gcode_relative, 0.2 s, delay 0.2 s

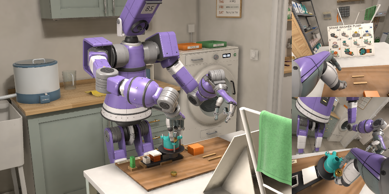R 481 -69 130, 0 1 -100, -60 80 1, 18, tips 15 24 124, 15 70 125, 6 43 74, -10 40 66. L 484 193 163, 11 -46 -88, -97 -25 0, 23, tips 15 -20 125, 15 -73 126, 7 -43 74, -10 -40 66. Base. Camera 1665 -889 665, -84 49 -24, 51 86 -3

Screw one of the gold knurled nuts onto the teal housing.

T1 G91 G1 X0.5 Y-0.3 Z-0.7 A0.3 B-0.1 C19.2 S17.9
T2 G91 G1 X0.0 Y0.0 Z0.0 A0.0 B0.0 C0.0 S22.9
